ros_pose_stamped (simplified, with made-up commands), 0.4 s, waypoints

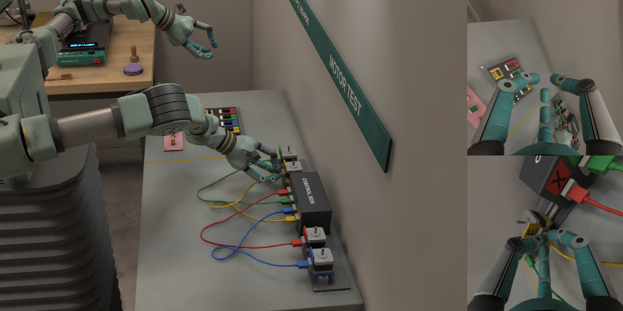R 661 77 50, 80 1 -61, -61 -1 -80, 4, tips 0 -3 144, 13 5 145, -13 5 145. L 512 439 248, 75 17 -64, 63 14 77, 21, tips 0 18 147, 16 -9 147, -16 -9 146. Base. Camera 453 -1151 914, 7 83 -55, 100 -9 -1
right_pose: {position: {x: 0.6612, y: 0.0771, z: 0.0496}, orientation: {x: -0.637, y: 0.630, z: -0.312, w: 0.315}}
right_gripper: {position: 0.0042}
right_thumb: {thumb_x: 0.0000, thumb_y: -0.0028, thumb_z: 0.1440}
right_index: {index_x: 0.0126, index_y: 0.0049, index_z: 0.1452}
right_middle: {middle_x: -0.0129, middle_y: 0.0053, middle_z: 0.1449}
left_pose: {position: {x: 0.5121, y: 0.4395, z: 0.2483}, orientation: {x: 0.567, y: 0.707, z: 0.329, w: 0.265}}
left_gripper: {position: 0.0207}
left_thumb: {thumb_x: 0.0000, thumb_y: 0.0183, thumb_z: 0.1465}
left_index: {index_x: 0.0161, index_y: -0.0091, index_z: 0.1470}
left_middle: {middle_x: -0.0158, middle_y: -0.0093, middle_z: 0.1463}
base: {forward: 0.0000, left: 0.0000, turn_left: 0.000}

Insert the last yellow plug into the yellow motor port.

right_pose: {position: {x: 0.6670, y: 0.0756, z: 0.0486}, orientation: {x: -0.636, y: 0.630, z: -0.314, w: 0.316}}
right_gripper: {position: 0.0019}
right_thumb: {thumb_x: 0.0000, thumb_y: -0.0005, thumb_z: 0.1430}
right_index: {index_x: -0.0135, index_y: -0.0022, index_z: 0.1292}
right_middle: {middle_x: 0.0129, middle_y: -0.0018, middle_z: 0.1291}
left_pose: {position: {x: 0.5135, y: 0.4395, z: 0.2476}, orientation: {x: 0.567, y: 0.707, z: 0.329, w: 0.264}}
left_gripper: {position: 0.0210}
left_thumb: {thumb_x: 0.0000, thumb_y: 0.0188, thumb_z: 0.1468}
left_index: {index_x: 0.0160, index_y: -0.0092, index_z: 0.1471}
left_middle: {middle_x: -0.0161, middle_y: -0.0094, middle_z: 0.1470}
